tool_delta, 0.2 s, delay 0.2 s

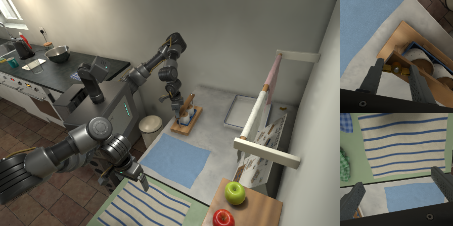R -244 695 411, 0 100 0, -89 0 45, 110. L -74 857 960, 0 100 1, 7 -1 100, 41. Base. Camera 1026, -10 66 75, 99 14 0

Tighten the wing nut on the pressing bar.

R501500500 L502499500500500505517 B500500500
